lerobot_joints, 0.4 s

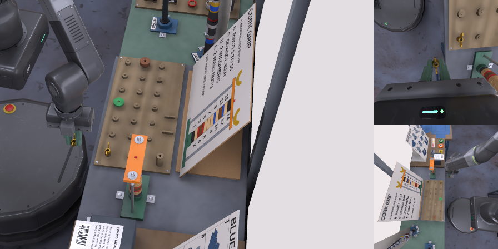R joints 35 44 100 0 36 50, 381 -304 99, 1 0 -100, 100 8 1, 15. Torso joints 485. Base. Camera 753 -1185 1402, -6 61 -79, 98 18 7
{"j1.pos": 35.1, "j2.pos": 43.6, "j3.pos": 99.9, "j4.pos": 0.5, "j5.pos": 35.8, "j6.pos": 49.8, "grip.pos": 13, "t1.pos": 485.5, "forward.pos": 0.0, "left.pos": 0.0, "turn_left.pos": 0.0}

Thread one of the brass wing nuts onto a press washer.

{"j1.pos": 40.8, "j2.pos": 42.0, "j3.pos": 85.9, "j4.pos": 0.2, "j5.pos": 51.9, "j6.pos": 44.3, "grip.pos": 0, "t1.pos": 485.4, "forward.pos": 0.2, "left.pos": 0.1, "turn_left.pos": 0.0}
